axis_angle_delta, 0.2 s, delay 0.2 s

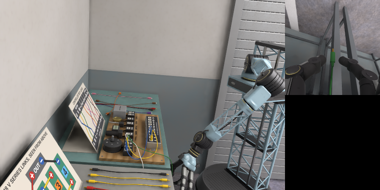R 787 276 684, 57 -2 -82, 2 100 -1, 30, tips 0 -28 176, 30 125 157, 0 26 178, -30 125 157. Base. Camera 1528 1372 1612, -40 -86 -32, -92 39 8

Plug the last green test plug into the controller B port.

position: 0.2 0.1 -0.2; rotation: 0.86 -0.29 0.43 0.2; gripper: 2.9; thumb: 0.0 0.2 0.0; index: 0.0 0.0 0.0; middle: 0.0 -0.1 0.0; ring: 0.0 0.0 0.0
base: 0.0 0.0 0.0
